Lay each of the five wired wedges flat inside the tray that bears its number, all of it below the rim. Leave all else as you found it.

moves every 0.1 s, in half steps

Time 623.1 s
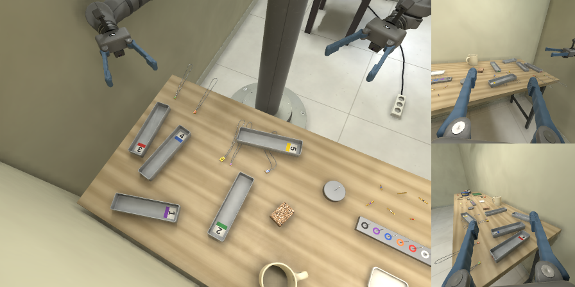C565 R432648375550507414415486449124e447652500 L582646376422507437438510578124e701628462

hold
R511512493506498500500
R526530481515496502460
R547552464526494504460
R564572451536492505460
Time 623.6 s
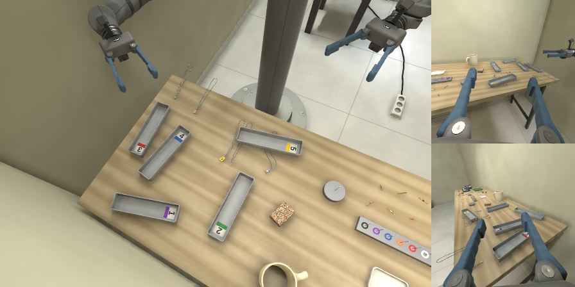C565 R437653371552516416416490446077e444651499 L582646376422507437438510578124e701628462

R574582442543492506460
R577584437548492509467
R575580436548494509500
R571574437548494509500
R563564439549496506500
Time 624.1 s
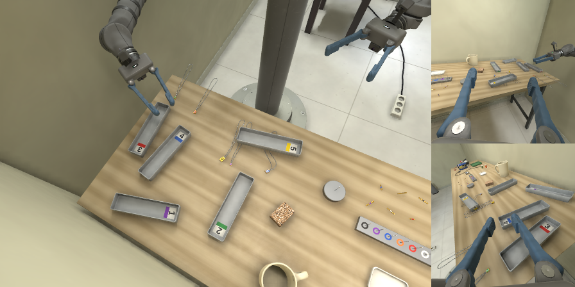C565 R453670358555545429420506441040e431643489 L582646376422507437438510578124e701628462

R557554440549498506500
R548542447549502506500e438442392
R544532452549506504500
R536522462549508504500
R530514472549510504500
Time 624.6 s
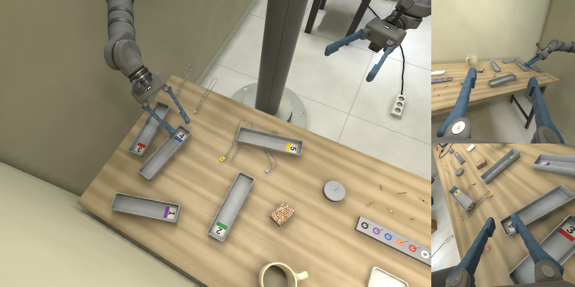C565 R463678347552568449418524448040e418631466 L582646376422507437438510578124e701628462

R525508485547514505500
R522502499547516505500
R521498511545518505500
R520496524545520507500
R521496536543522508500
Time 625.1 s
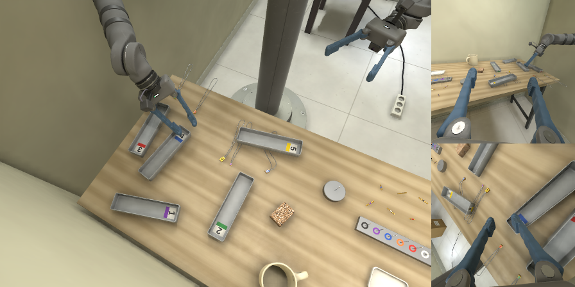C565 R468679348544584469412534469040e413615449 L582646376422507437438510578124e701628462

R522496548542522510500
R523498560540524513500
R523498568540524513500
R525500576539526515500
R527502582539526515500
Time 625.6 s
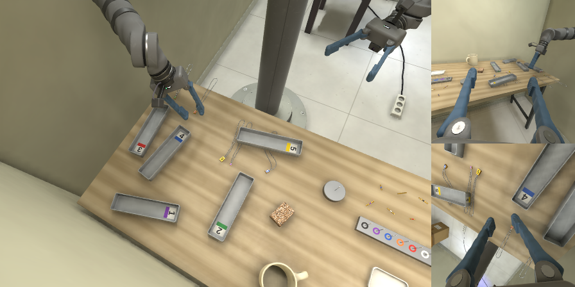C565 R473678362532594488405531495040e412606442 L582646376422507437438510578124e701628462

R528504588537528515500
R531504591537528515500
R532506595535528516500
R533506597535528516500
R534508601535530516500
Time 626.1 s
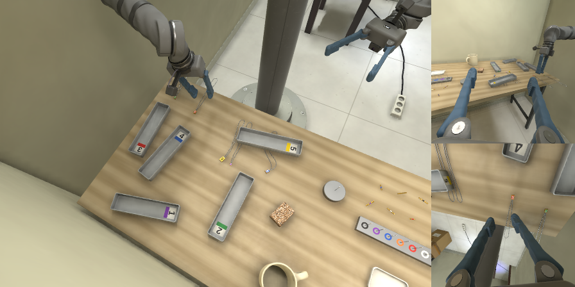C565 R480680381520598507404518522040e412606440 L582646376422507437438510578124e701628462

R534508603535530516500
R532508595533528515500
R527506582528524514500
R519506561521520509500
R515504544514514507500
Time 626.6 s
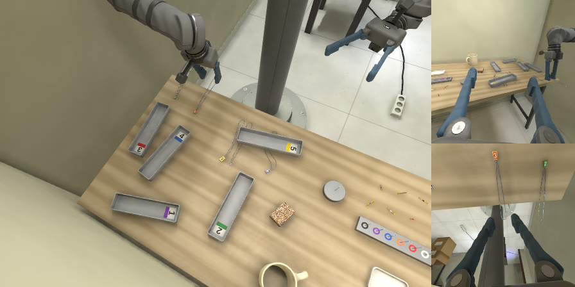C565 R486681399513596524409502542040e414612438 L582646376422507437438510578124e701628462

R509502527
R503502514504502501500
hold
R500500500502500500500
hold
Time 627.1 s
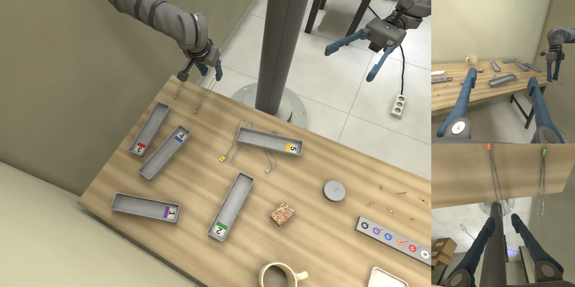C565 R486681401513596526410500544040e414613438 L582646376422507437438510578124e701628462

hold
R500520500
R500542500
R500560500e508538508
R500562500
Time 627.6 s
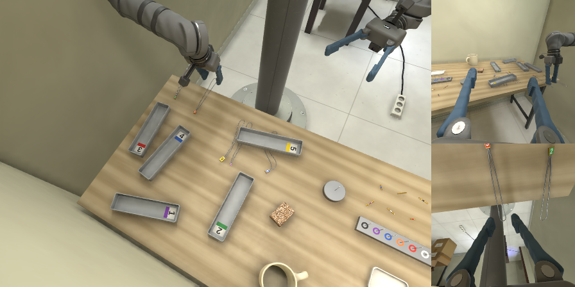C565 R486688401513595527410500544040e415616439 L582646376422507437438510578124e701628462

R500550500
R500534500
hold
R500506500
hold
R500500500500500500460
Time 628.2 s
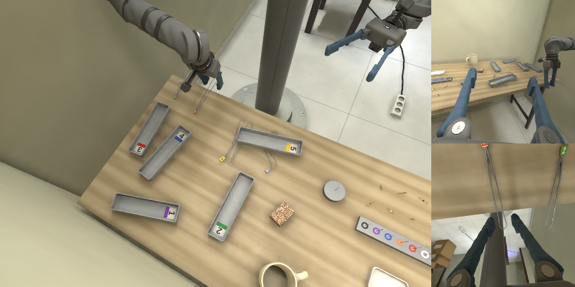C565 R486694401513596526410500544040e416620440 L582646376422507437438510578124e701628462

R500500500
hold
hold
hold
hold
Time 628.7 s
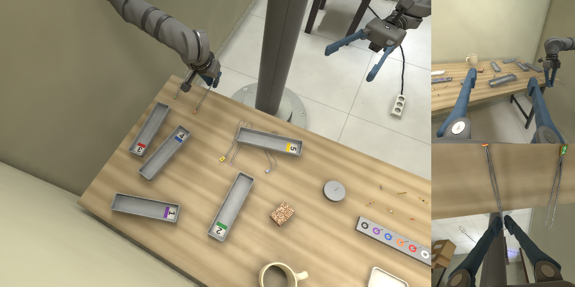C565 R486694401513596526410500544006e416620440 L582646376422507437438510578124e701628462

hold
hold
hold
R500482500
R500462498
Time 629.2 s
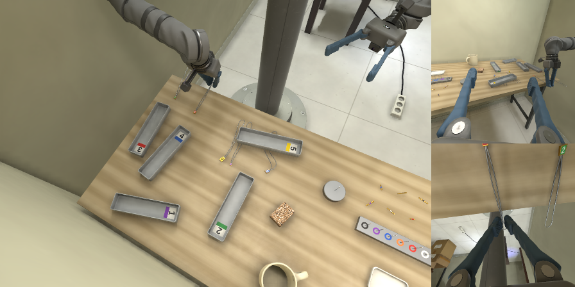C565 R486692401513596526410500544006e416620440 L582646376422507437438510578124e701628462

R495436489
R488420478
R484422471
R484434469
R488460478
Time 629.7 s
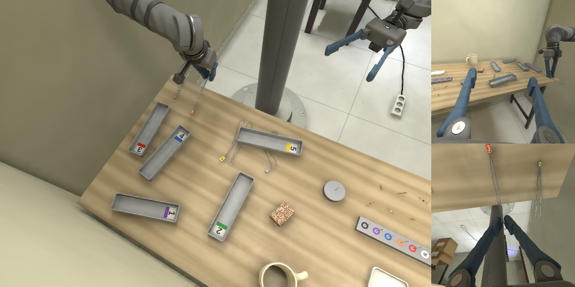C565 R484679397513596526410500544006e415612437 L582646376422507437438510578124e701628462

hold
hold
hold
hold
hold
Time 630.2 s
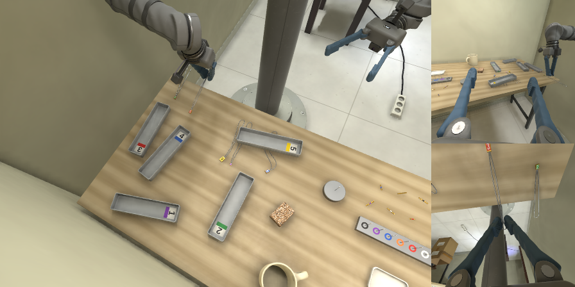C565 R484676396513596526410500544006e415612436 L582646376422507437438510578124e701628462

hold
hold
hold
hold
R483494488
R463486474
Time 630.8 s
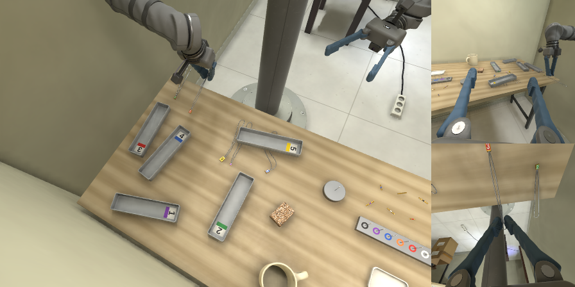C565 R483676396513596527410500544006e414611436 L582646376422507437438510578124e701628462

R436478458500498500500
R421476448500496500500
R409478442
R406482439498496500500
R404488439499496502500
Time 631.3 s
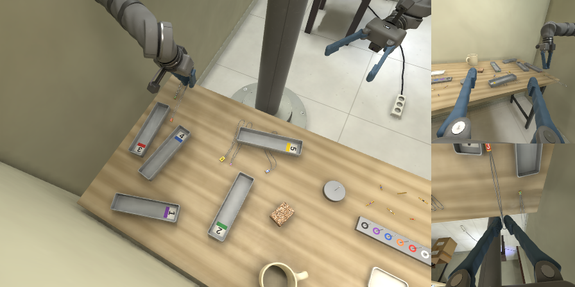C565 R467672385513595527410501543006e412603437 L582646376422507437438510578124e701628462

R404496439499496502500
R404504439499496502500
R409510440
R419514448500496502500
R434516457
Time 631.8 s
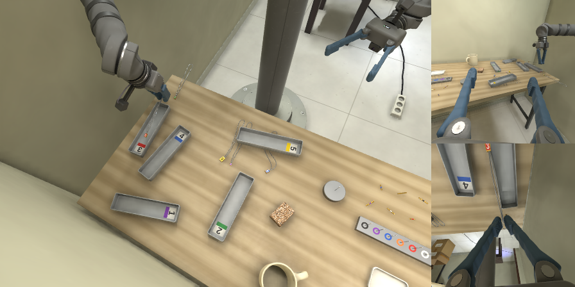C565 R447672372513595527409501540006e413604434 L582646376422507437438510578124e701628462

R451518469
R468524479499498502500
R485526489
R495530495
R500540498
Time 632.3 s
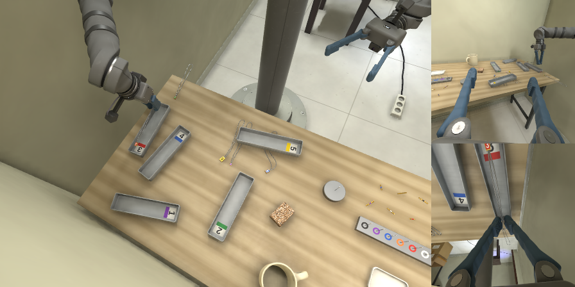C565 R440676368511596527408500539006e415608432 L582646376422507437438510578124e701628462

R500550500
R500546500
R500532500
R500516500
hold
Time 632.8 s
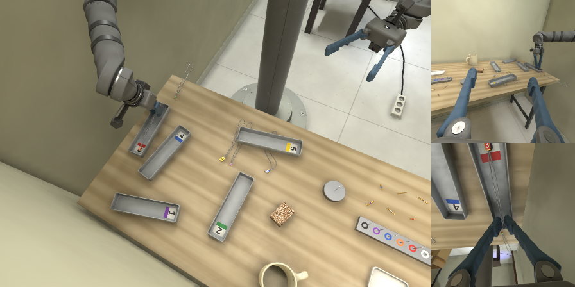C565 R440685368511596527408500539006e416611431 L582646376422507437438510578124e701628462

hold
hold
hold
hold
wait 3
R500500500500500500515
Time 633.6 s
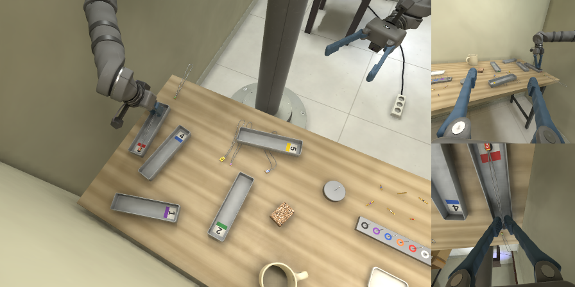C565 R440685368511596527408500539006e416611431 L582646376422507437438510578124e701628462

hold
hold
hold
hold
hold
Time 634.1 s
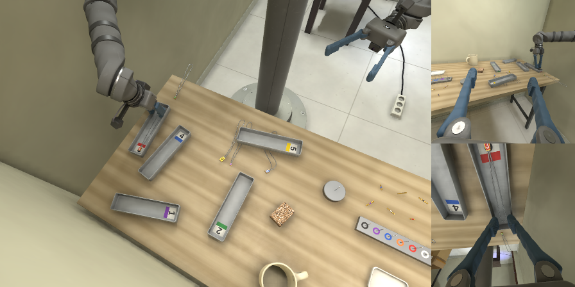C565 R440685368511596527408500539021e416611431 L582646376422507437438510578124e701628462

hold
hold
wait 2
R500486500
R501470504500500500519e495490505
R510464522
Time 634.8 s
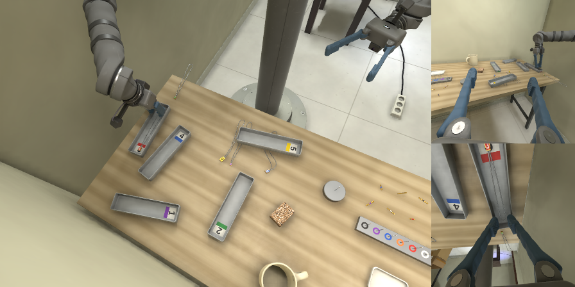C565 R440683368511596527408500539021e416610431 L582646376422507437438510578124e701628462

R520468547498498500500
R531474575496496501500
R542476593494494501500
R551480605496494501500
R557486612496496499500
